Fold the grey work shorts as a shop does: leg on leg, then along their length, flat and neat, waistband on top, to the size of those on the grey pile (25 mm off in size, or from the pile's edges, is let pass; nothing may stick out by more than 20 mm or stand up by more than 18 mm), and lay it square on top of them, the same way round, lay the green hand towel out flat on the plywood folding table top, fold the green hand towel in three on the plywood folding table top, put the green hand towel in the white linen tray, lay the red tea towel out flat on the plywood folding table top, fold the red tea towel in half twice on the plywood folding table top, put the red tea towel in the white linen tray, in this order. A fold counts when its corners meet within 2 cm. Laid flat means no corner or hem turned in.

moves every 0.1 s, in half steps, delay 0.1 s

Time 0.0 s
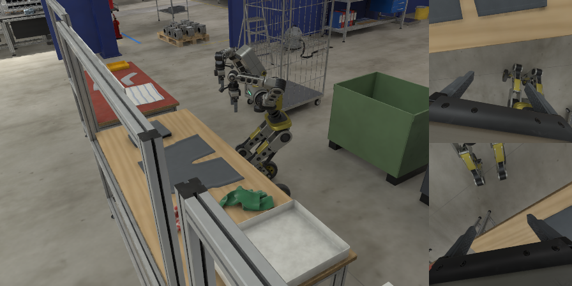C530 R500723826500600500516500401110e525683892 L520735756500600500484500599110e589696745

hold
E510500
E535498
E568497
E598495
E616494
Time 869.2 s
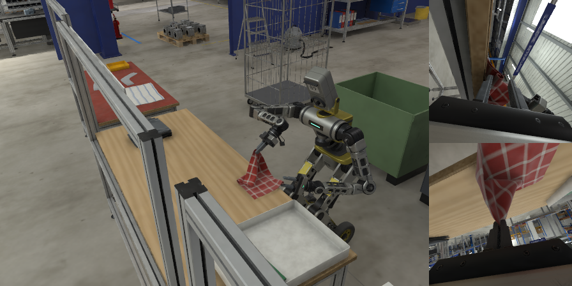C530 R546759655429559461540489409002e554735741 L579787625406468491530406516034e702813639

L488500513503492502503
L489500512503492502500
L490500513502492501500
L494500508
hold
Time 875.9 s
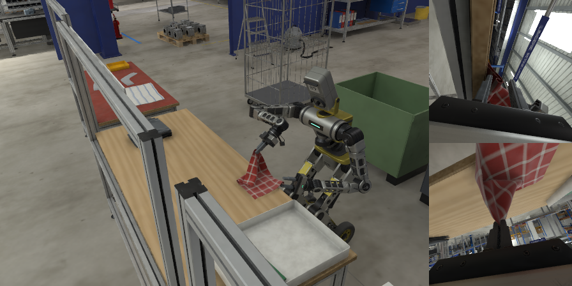C530 R546758655429559461540489409002e554735741 L579787623407468481530406516035e700817647

L497504500499502502495
L497506500497502500489
L498506499
L498506499500500500494
L498506499
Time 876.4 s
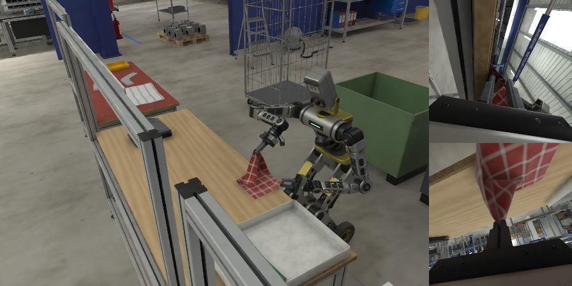C530 R546758655429559461540489409002e554735741 L578788623407467482530406517018e700816645

L498506499500500500492
L498506499
L498506499
hold
hold
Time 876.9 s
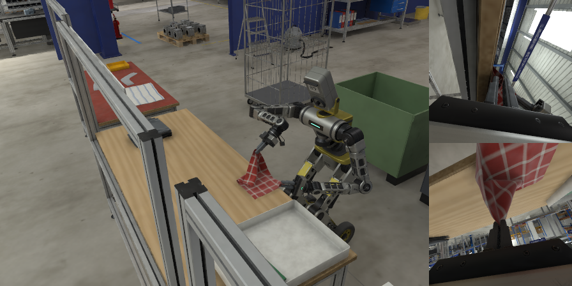C530 R546758655429559461540489409002e554735741 L578790623407467482530406516010e700816644

hold
L498502499500500500495
L496506499502498501495
hold
L498504499500500500500
hold
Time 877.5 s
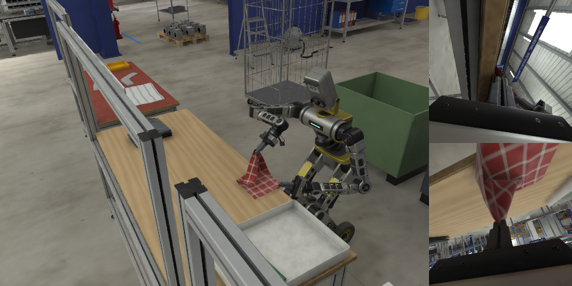C530 R546758655429559461540489409002e554735741 L577791623408467481531406516003e699816644

hold
hold
R496498502497502498500 L497486500506500489500
R494494505494506495500 L496474499510500480500
R491492508492510494500 L496472499512500477500
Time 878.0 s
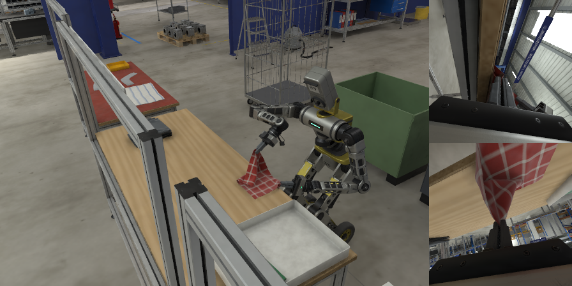C530 R545758655429559461540488409002e554736741 L577790622407470481527405515003e699817646

R490492507490512493500 L495476496512500477500
R487492510490514490500 L495474496512500477500
R488490513490516490500 L492472497512500477500e428506546
R486486512490516490500 L489472494512500477500e422502527
R483484512490514490500 L488470493512500477500e423496503
